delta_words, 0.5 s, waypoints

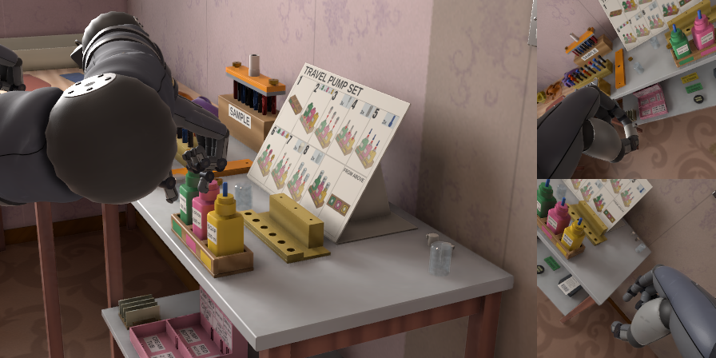R -98 350 940, 0 100 0, 73 0 68, 20, tips 15 22 125, 15 71 126, 6 44 74, -10 40 66, -22 39 60. L -454 348 1318, -1 100 0, -73 0 -68, 6, tips 15 -33 124, 16 -62 125, 6 -45 63, -10 -43 56, -22 -41 51. Base. Camera 1413, 0 34 94, 100 -1 0

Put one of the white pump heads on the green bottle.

R right 0 close 1t500500500i500500500m500500500r500500499l500500500 L right 0 close 6t501490497i501510497m500500500r500500500l500500500 B559500500
